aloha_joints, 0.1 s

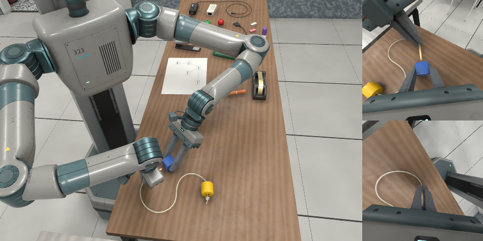R joints 78 22 -86 99 -82 96 -14, 498 -54 30, -34 -1 -94, -94 -3 34, 6. L joints 72 45 -88 123 81 -54 -12, 491 50 24, 2 -57 -82, -100 -4 0, 39. Torso joints 591. Base. Camera 1040 -200 878, -60 34 -73, 55 83 -6
[1.264, 0.786, -1.533, 2.148, 1.410, -0.940, -0.212, 0.31, 1.367, 0.389, -1.501, 1.726, -1.423, 1.680, -0.250, 0.05, 0.591, 0.000, 0.000, 0.000]

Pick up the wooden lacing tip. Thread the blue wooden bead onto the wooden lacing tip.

[1.263, 0.786, -1.533, 2.147, 1.410, -0.939, -0.214, 0.00, 1.365, 0.385, -1.501, 1.726, -1.426, 1.676, -0.247, 0.00, 0.591, 0.000, 0.000, 0.000]
